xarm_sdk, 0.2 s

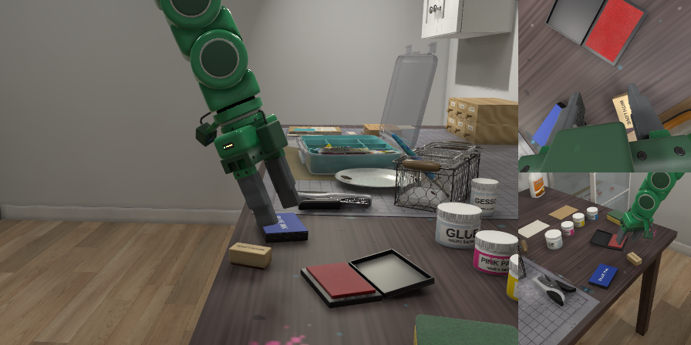R 689 20 837, 38 -5 -92, -45 -88 -14, 55. Camera 718 -626 1036, -8 97 -22, 100 9 0
arm.set_servo_cartesian([688.8, 19.9, 837.4, -171.2, -20.9, -30.5])
arm.set_gripper_position(500)

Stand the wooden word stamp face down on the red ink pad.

arm.set_servo_cartesian([654.5, 24.5, 829.2, -176.6, -22.1, -21.5])
